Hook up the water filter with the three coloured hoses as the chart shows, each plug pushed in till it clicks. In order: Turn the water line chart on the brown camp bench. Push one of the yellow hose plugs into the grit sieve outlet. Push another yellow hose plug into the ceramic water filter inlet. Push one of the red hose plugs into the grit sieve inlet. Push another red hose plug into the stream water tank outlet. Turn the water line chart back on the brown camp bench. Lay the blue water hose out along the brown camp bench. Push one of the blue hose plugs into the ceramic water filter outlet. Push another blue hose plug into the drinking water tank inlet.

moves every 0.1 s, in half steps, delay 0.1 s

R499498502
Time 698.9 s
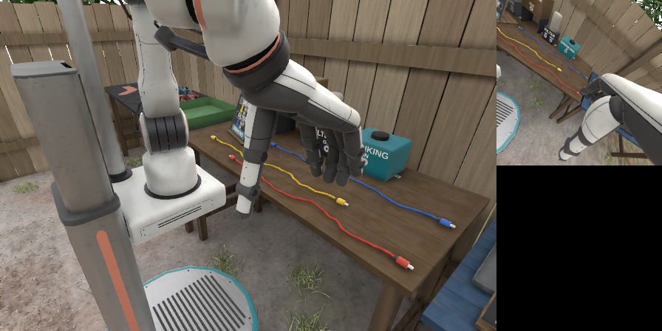C529 R512559333500600500578500562136t521485675i530648677m506649678r482650673l460647646e449484403

B501503500
B503512500
B506525500
B508537500
B511547500
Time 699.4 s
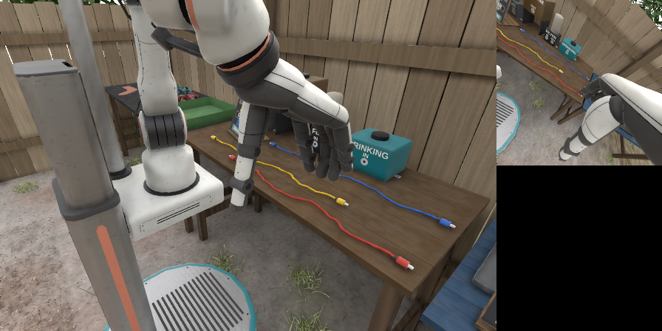C529 R508559342499600501578500562136t521485675i530648677m506649678r482650673l460647646e445484412

R500500504 B512555500
B513559500
B514562500
B515561500
B514559500
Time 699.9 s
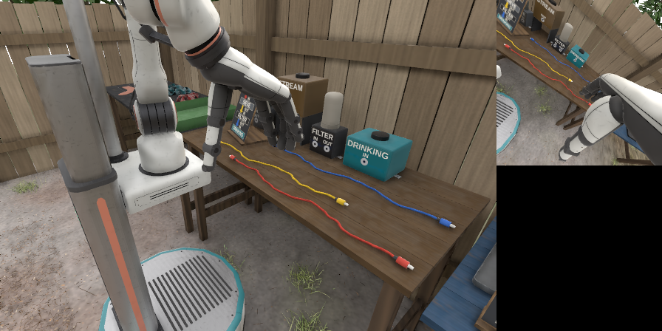C529 R494559372500600501578500562136t521484675i530648677m506649678r482650673l460647646e431484442

B512554500
B510546500
B508537500
B506526500
B504514500
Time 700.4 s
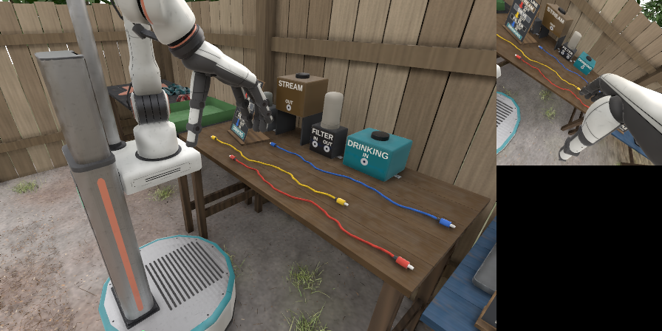C529 R483559394500600500578500562136t521484675i530648677m506649678r482650673l460647646e420484463

hold
hold
hold
hold
hold
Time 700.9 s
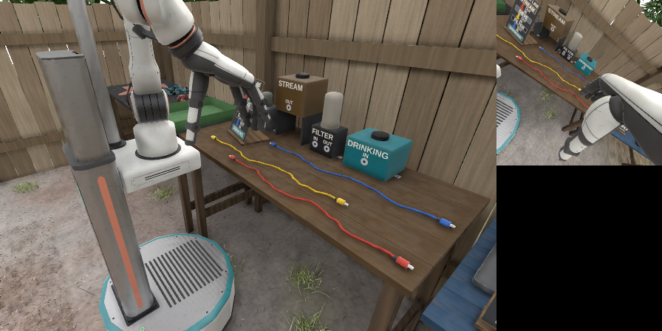C529 R483559394500600501578500562136t521484675i530648677m506649678r482650673l460647646e420484464

R501498526497498503500t500505501i500495501m500494500r500495500l500496502
R500498551495498507500t500511501i500489501m500489500r500489500l500492504
R500498577494496510500t500511501i500488501m500488500r500488500
R501500592492494514500t500512500i500489500m500488500r500488500
R503504604492494516500t500512500i500489500m500488500r500488500l501497502
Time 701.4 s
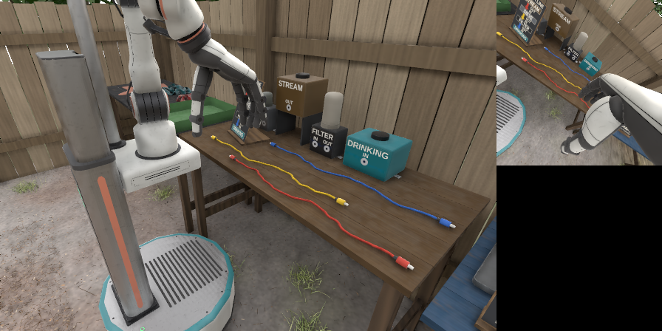C529 R483560409492600495576509565115t521498677i530634678m506635678r482635673l460639650e416482476

R505510611492494516500t500512500i500490500m500488500r500488500l501496502
R505516615494492515500t500512500i500490500m500488500r500488500l500496502
R506518614494492515500t500511500i500490500m500488500r500488500l500493503
R505520611494492515500t500510500i500489500m500488500r500488500l500492503
R505522611495492513500t500509500i500489500m500489500r500489500l500490503
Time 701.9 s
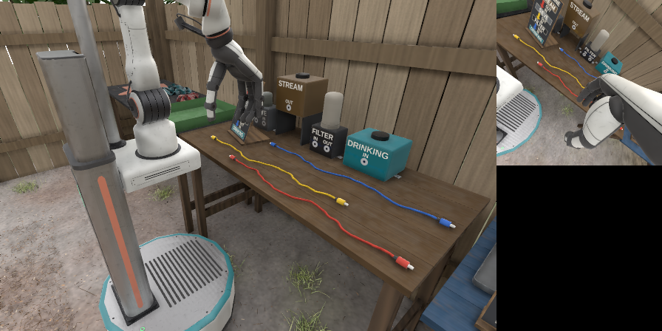C529 R483564438477596485568527568077t521517677i530616678m506614678r482615673l461630654e404481492

R504524613495492513500t500508500i500495500m500495500r500495500l500490501
R502526612493492512500t500502500i500495500m500497500r500497500l500488500
R501526610494490510500t500502500l500489500
R498524611495490509500l500493500
R498522611493492508500t500510499i500494499m500497499
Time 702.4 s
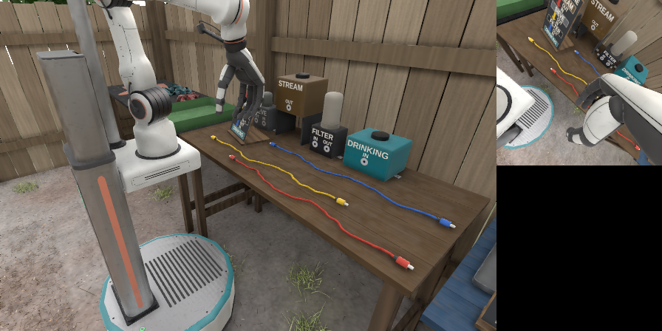C529 R483570467467591474558541570062t521524677i530607678m506608678r482608673l461612655e392483492

R498522613493492508500t500501500i500499500m500499500
R496520612493490508500t500499500i500502500m500501500
R492518610492490505500
R489516612492490503500m500501500
R487514613492490503500
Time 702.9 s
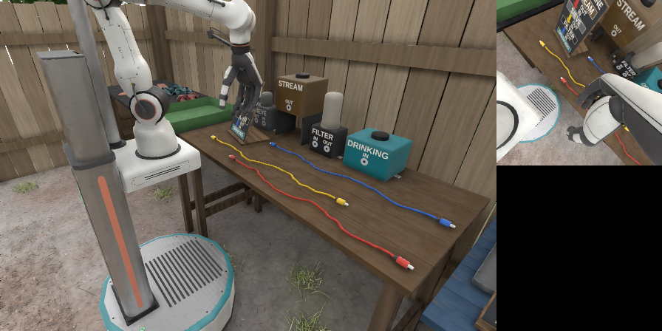C529 R480576497464585461548553570061t521526676i530607678m506608678r482608673l461611655e391483483

R484510614491492501500
R482508613492492499500
R479506612492492499500
R477506611493492497500
R474504612493492495500
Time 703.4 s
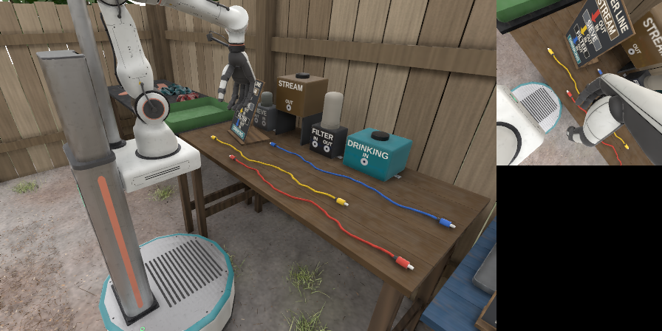C529 R475578526468579448543561567061t521526676i530608678m506608678r482608673l461611655e401482480

R470504611493492495500
R469502608491492495500
R467502607492492493500
R466500607495494492500
R466500607495494490500
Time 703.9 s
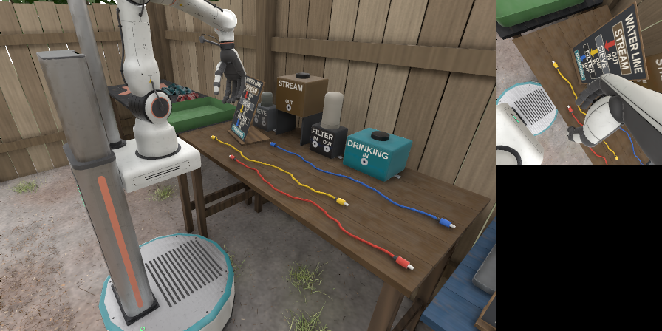C529 R467578555479576438542564564061t521526676i530608678m506608678r482608673l461611655e413481489

R467500607495494490500
R467500607494494489500
R469500608494496487500
R472502607495496485500
R478504607498498484500
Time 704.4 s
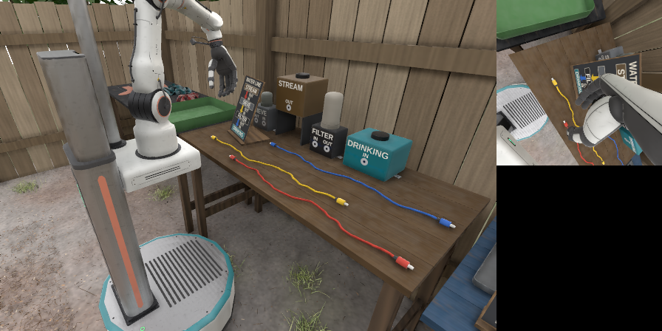C529 R459578585492573432547563562061t521526676i530608678m506608678r482608673l461611655e419485510

R482504609498498484500
R486506608496500481500
R492510606497502480500
R500516607497504480500
R510522602498506478500
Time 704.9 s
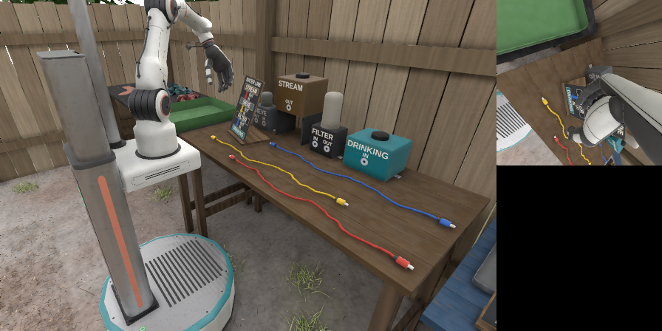C529 R456581615505571429558555560061t521526676i530608678m506608678r482608673l461611655e420498537

R521528591498510478500
R531532582498512478500
R541538565499514480500
R552544548499516480500
R560546534499518480500
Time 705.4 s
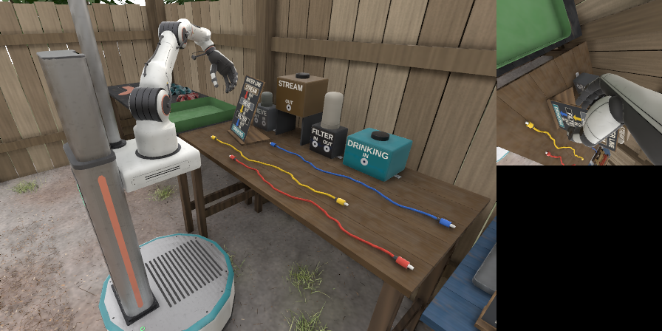C529 R465590636510568427575543550061t521526676i530608678m506608678r482608673l461611655e422523560

R566550519500520483500
R568550502499520487500
R553538490499514491500
R528522487500506496500
R513510488501502496500
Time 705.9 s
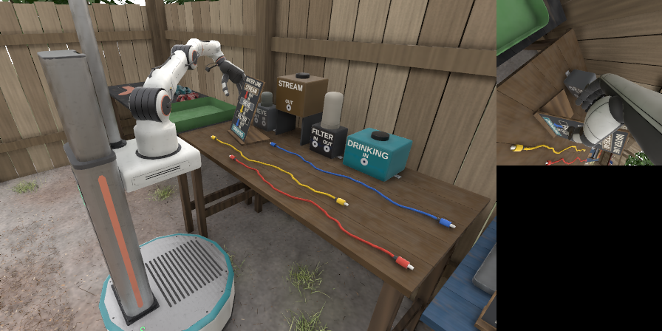C529 R478601637506566425585535538061t521526676i530608678m506608678r482608673l461611655e428540568

R508506490501502498500
R505502493
R504500495
hold
hold
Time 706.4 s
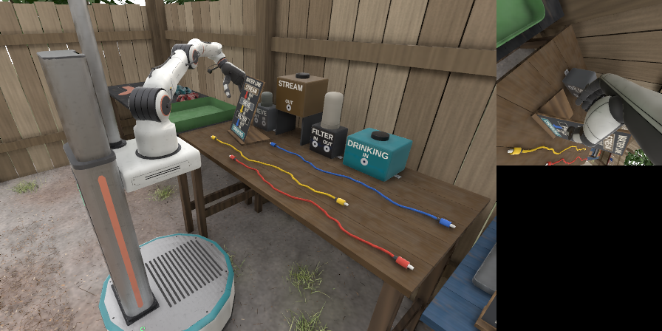C529 R480602636506566425586534538061t521526676i530608678m506608678r482608673l461611655e428539567

R499498497
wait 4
R500498496
R498496493
hold
R500496494
hold
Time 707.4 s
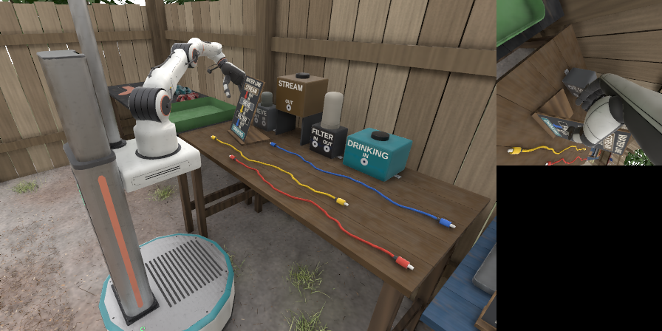C529 R479602636506566425586534538061t521526676i530608678m506608678r482608673l461611655e428538567

hold
R500508483t500501500i500498500m500499500r500498500l500499500
R501520468t500503500r500494500l500494500
R503528458501502498500t501512498i500494499m500497499
R503536452t500504500i500495500m500496500l500497500
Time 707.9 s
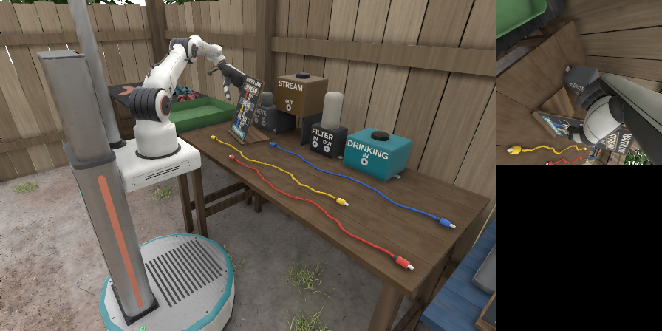C529 R480606631506566425586534537054t522530676i530604678m506606677r482603673l461606655e428530563

R504538450t500502500i500496500m500496500r500496500l500496500
R503536454t499500501i500496500m500494501r500495500l500495500
R502530462t500502500i500495500r500495500l500495500
R502526467t500505500m500494500r500495500l500495500
R501516475t500503500i500496500m500495500r500495500l500495500
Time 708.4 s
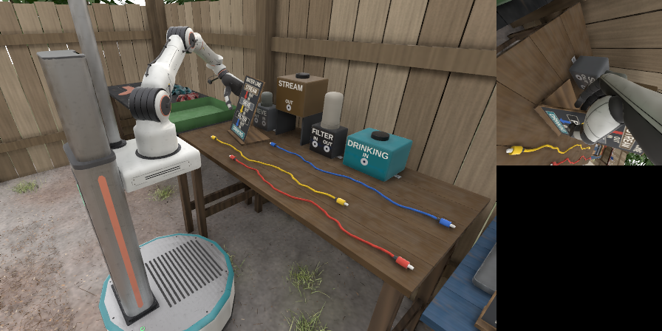C529 R481616620506566425586534537042t522535676i530597678m506598678r482596673l461600655e428521558

R500508483t500503500i500495500m500495500r500496500l500495500
R498502493t500503500m500496500
Rt500504500m500497500
hold
Rt499504500i500497500m500496500r500497500l500497500
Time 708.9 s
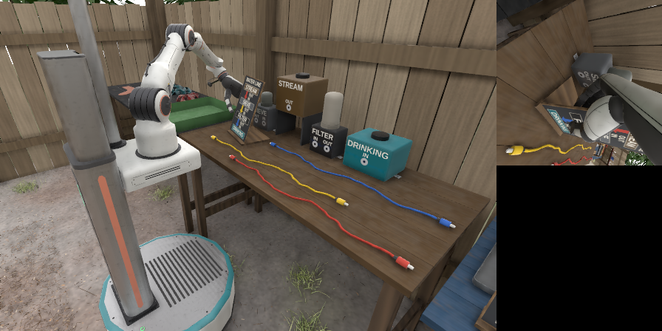C529 R481617618506566425587534537031t522540676i530592678m506592678r482592673l460595655e428520557

R501498496t499504500m500497500
Rt500501500i500499500m500499500
Rt501508498i500496499m500498499
R499498497t500501500i500498500m500497500r500498500l501497500
Rt500502501i500496500m500495500r500495500l501494500
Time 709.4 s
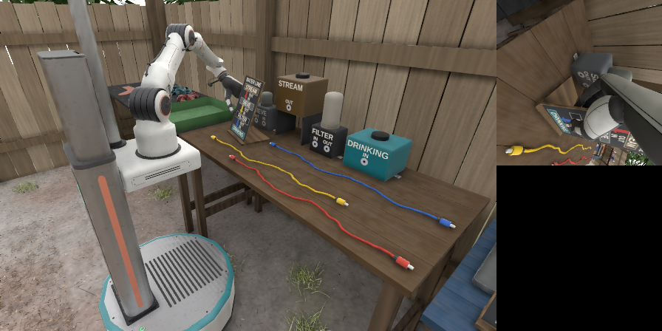C529 R481617618506566425587534537019t522547675i530587677m506587678r482589673l461591655e428520557

Rt499501501m500496500r500495500l500494500
Rt500504500i500496500m500499500r500495500l500495500
Rt500505500i500496500r500500499l500494500
Rt500504500i500496500m500501500r500501500l500494500
Rt500504500i500498500r500501500l500496500
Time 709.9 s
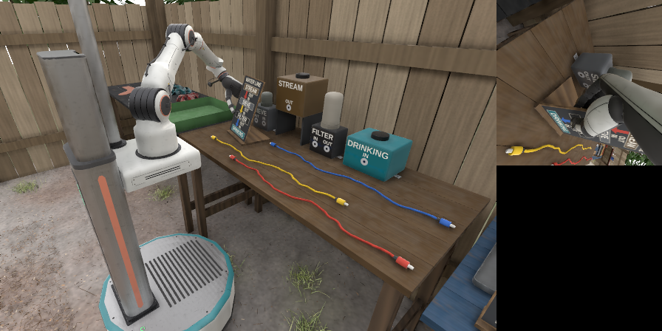C529 R481617618506566425586534537012t522550677i530582678m506585678r482585672l461582656e428520557

Rt500504500i500501500l500501499
Rt500504500
Rt500504500l500501500
Rt500504500
Rt499500500l500501500
Rt500508497i500495499m500497499r500499500l500499500
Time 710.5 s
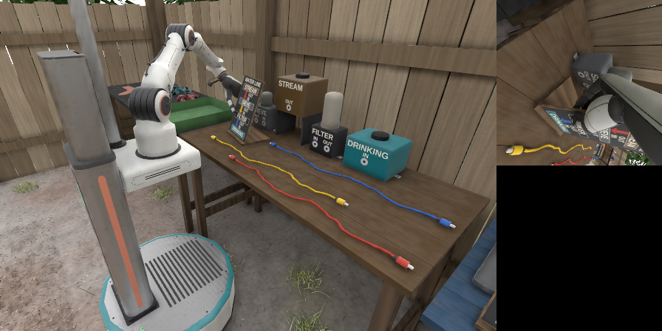C529 R481617618506566425587534537008t521556677i530583678m506586678r482585673l461582655e428520557

Rt502518493i500490497m500495498r500498499
Rt503526489i499487495m500493497r500497499l500499500
Rt503523490r500497499l500498499
Ri499487495
Rt503522491
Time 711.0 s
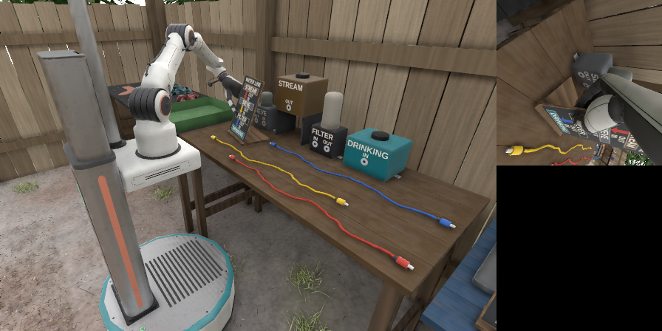C529 R481617618506566425586534537001t521560675i529581677m506582677r482583672l461582655e428520557

Rl501498500
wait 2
R494496500500496500500
R488496504500492500500
R477494509500488500500
R469494509501482498500
R461494513501476498500
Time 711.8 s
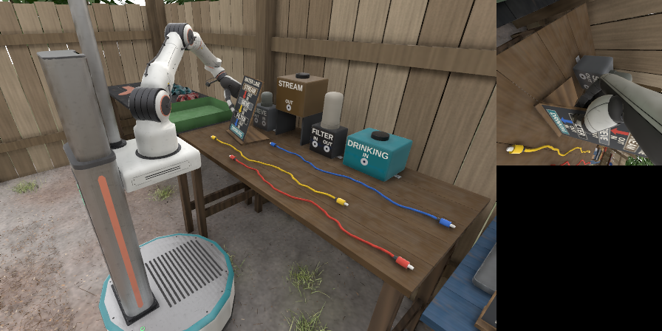C529 R478617619511566426583535543001t522560675i529581677m506582677r482582672l461581655e425517556

R456494513500474500500
R455494511500474500500t502521492i499485495
R454496508500474500500
R455496506502474501500
R455496506502474501500
